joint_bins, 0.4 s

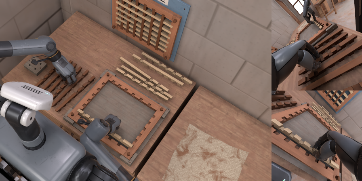R joints 14 40 -70 137 -5 -95 75, 343 -42 919, -9 -2 -100, 99 5 -9, 7, tips 16 36 123, 25 60 124, 6 60 124, -13 42 56. L joints 16 81 -37 110 116 -56 -76, 430 288 895, 0 -6 -100, -3 100 -6, 15, tips 17 -31 124, 25 -63 125, 6 -62 124, -13 -40 67. Torso joints 737. Base. Camera -75 -387 2264, 43 24 -87, 59 -81 7

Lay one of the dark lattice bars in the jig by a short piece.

127 129 129 125 129 135 129 0 129 128 128 128 128 128 128 128 128 128 129 128 128 127 128 127 128 128 128 40 128 128 128 128 128 128 128 127 129 128 128 128 128 128 128 128
